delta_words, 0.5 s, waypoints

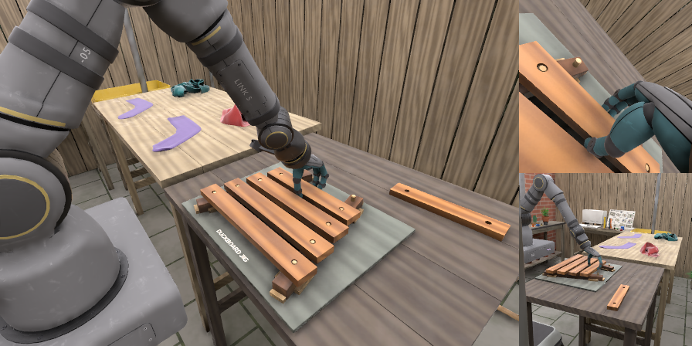R 94 372 553, 0 100 0, 81 0 59, 40, tips 12 13 104, 18 65 105, 3 65 105. Base. Camera 419, -3 50 87, 100 6 0

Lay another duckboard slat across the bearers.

R right 0 tipaway 0 open 5t500498500i500502500m500502500 B500500500
